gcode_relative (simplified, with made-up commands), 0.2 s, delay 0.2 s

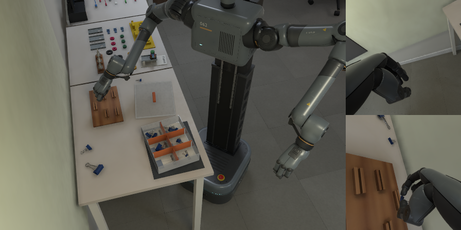R 384 -544 76, 2 -31 -95, 100 -5 4, 2, tips 17 33 108, 25 58 109, 6 45 67, -13 42 59. L 462 470 261, -1 -1 -100, -96 28 1, 15, tips 17 -31 123, 25 -63 125, 6 -63 125, -13 -41 67. Base. Camera 1275 521 1383, -56 -37 -74, -53 85 -3

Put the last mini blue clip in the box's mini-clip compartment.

T1 G91 G1 X4.7 Y54.2 Z-0.9 A0.9 B0.1 C-0.1 S0.0
T2 G91 G1 X0.0 Y0.0 Z0.0 A0.0 B0.0 C0.0 S15.3
